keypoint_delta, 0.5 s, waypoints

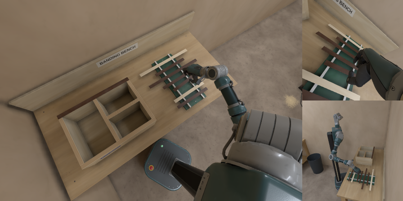R 267 757 411, -5 100 -3, -57 0 82, 16, tips 17 25 106, 17 69 107, 6 43 74, -10 40 66, -22 39 59. Base. Camera 1645, 4 95 32, 100 -4 0

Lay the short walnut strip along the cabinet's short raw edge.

R494585505510500512512500502t500500500i500500500m500500500r500500500l500500500 B500500500
